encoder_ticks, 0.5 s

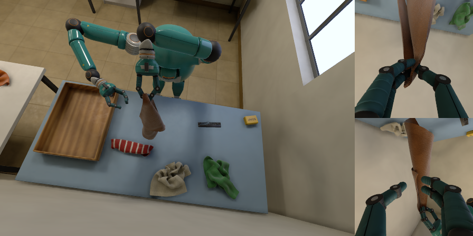R joints 113 113 -98 128 36 21 -31, 493 -204 306, 56 82 -9, -83 56 1, 30, tips 0 -24 146, 12 23 147, -12 23 147. L joints 159 33 -81 69 -99 98 164, 554 -37 534, 78 13 -61, -16 99 0, 0, tips 0 6 146, 12 -5 147, -12 -4 147. Torso joints 411. Base. Camera 864 63 1117, -38 5 -92, -12 99 10
3334,3330,929,3502,2456,2291,1698,30,0,-24,146,12,23,147,-12,23,147,3858,2424,1128,2831,925,3162,3919,0,0,6,146,12,-5,147,-12,-4,147,411,0,0,2048

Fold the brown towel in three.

3361,3270,947,3549,2868,2163,1319,24,0,-23,145,12,21,146,-12,20,146,3858,2424,1128,2831,925,3162,3920,0,0,-20,129,12,17,135,-12,17,136,411,0,0,2048
